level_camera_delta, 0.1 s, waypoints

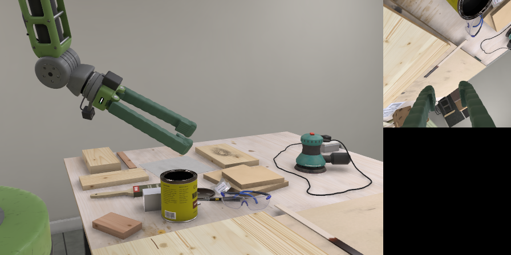R -20 202 842, 85 52 7, 14 -35 93, 49. Camera 1345, 0 21 98, 100 1 0

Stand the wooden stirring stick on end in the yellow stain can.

R526508512506502508495
